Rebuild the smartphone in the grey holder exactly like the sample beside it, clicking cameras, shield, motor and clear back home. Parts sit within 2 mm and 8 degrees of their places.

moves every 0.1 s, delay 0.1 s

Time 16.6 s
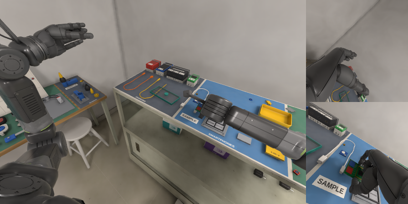C540 R567606360503595530559474577027t517518607i516577608m506545564r490541558l479541552e608571269 L445523364586501552552504414096t515512623i521394624m504394625r487393622l472396602e408602308 E522540

R546500513491502499500
R542502512486501501500
R537503510483501502500
R526505507485501501500
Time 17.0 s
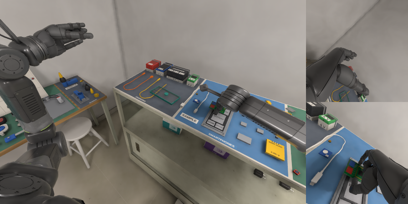C540 R584608364502599512560489579027t517518607i516577608m506545564r490541558l479541552e608568269 L444523364586501552552504414096t515512623i521394624m504394625r487393622l472396602e408602308 E522540

R514507504489500501500
R506506501
R502504499
R501503498
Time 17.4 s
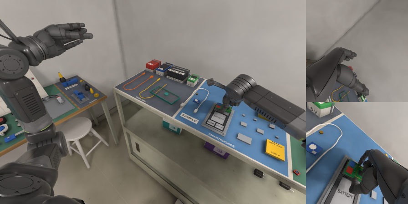C540 R588610365501600502560498580027t517518607i516577608m506545564r490541558l479541552e606567271 L444523364586501552552504414096t515512623i521394624m504394625r487393622l472396602e408602308 E522540

hold
R501500499
hold
hold
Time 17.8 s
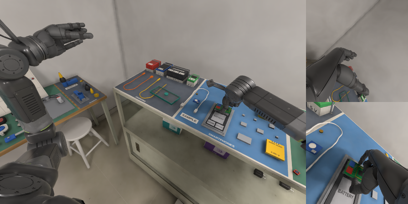C540 R588611365501600502560497580027t517518607i516577608m506545564r490541558l479541552e606568271 L444523364586501552552504414096t515512623i521394624m504394625r487393622l472396602e408602308 E522540

hold
R500502498498501502500
R500504497497502504500
R501505497
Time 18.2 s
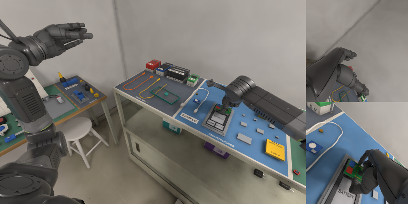C540 R588613365498600500562501579027t517518607i516577608m506545564r490541558l479541552e605568272 L444523364586501552552504414096t515512623i521394624m504394625r487393622l472396602e408602308 E522540

R501504498
R501502500
R500500502
R500499501503500500500
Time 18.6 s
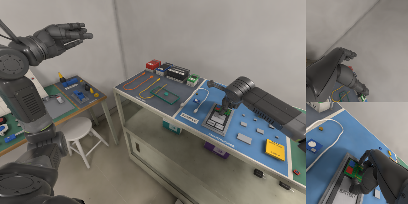C540 R588614365498600500562502579027t517518607i516577608m506545564r490541558l479541552e605569272 L444523364586501552552504414096t515512623i521394624m504394625r487393622l472396602e408602308 E522540

R500500499507500500500e507500494
R501501497
R501501498
hold
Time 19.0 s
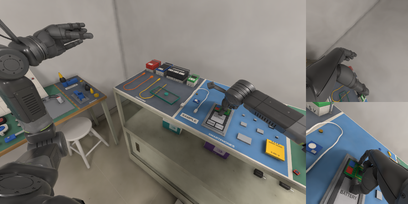C540 R588614366498600506562497579027t517519606i516577608m506545564r490541558l479541552e607569271 L444523364586501552552504414096t515512623i521394624m504394625r487393622l472396602e408602308 E522540

hold
hold
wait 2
R501499498t501502500i500497499
R501498498t499500500i500499500
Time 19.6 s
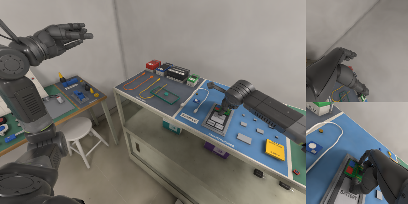C540 R588614366498600506562497579027t516519606i516577608m506545564r490541558l479541552e607569271 L444523364586501552552504414096t515512623i521394624m504394625r487393622l472396602e408602308 E522540

Rt500499500i500501500
R500497499t499498500i500502500
R500491498t500497501i500503502
R500487498t499496503i499503503m500499504r500500502l500499502
